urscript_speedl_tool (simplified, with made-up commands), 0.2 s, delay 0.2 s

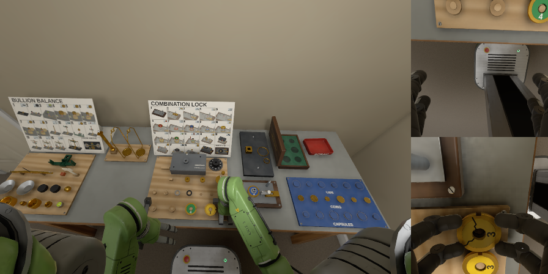R 81 785 199, 0 100 0, -3 0 -100, 34, tips 18 -26 130, 18 24 130, -18 25 130, -18 -26 130. L -183 676 88, 0 100 0, 100 0 -2, 126, tips 18 74 147, 18 -74 147, -18 -74 147, -18 74 147. Base. Camera 797, 0 79 61, 100 0 0

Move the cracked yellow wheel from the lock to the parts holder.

right: speedl(in_tool([0.001, -0.002, 0.007, 0.00, 0.00, 0.00]), a=5)
right: rq_move(184)
right: set_thumb([0.000, -0.019, 0.005])
right: set_index([0.000, 0.020, 0.005])
right: set_middle([0.000, 0.025, 0.005])
right: set_ring([0.000, -0.025, 0.005])
left: speedl(in_tool([0.000, 0.000, 0.000, 0.00, 0.00, 0.00]), a=5)
left: rq_move(0)
left: set_thumb([0.000, 0.000, 0.000])
left: set_index([0.000, 0.000, 0.000])
left: set_middle([0.000, 0.000, 0.000])
left: set_ring([0.000, 0.000, 0.000])
set_base([0.000, 0.000, 0.00])
